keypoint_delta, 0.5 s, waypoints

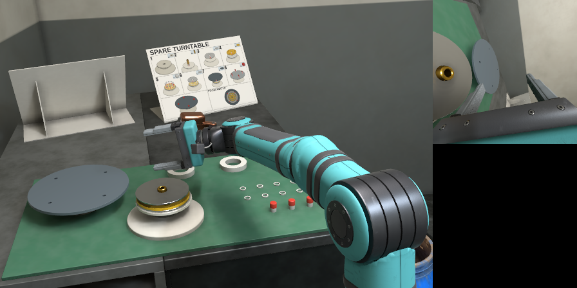R -188 517 1146, -98 16 9, -16 -99 0, 89. Camera 701, -2 41 91, 100 5 0

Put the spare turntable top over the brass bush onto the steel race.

R440534558504506473498507470
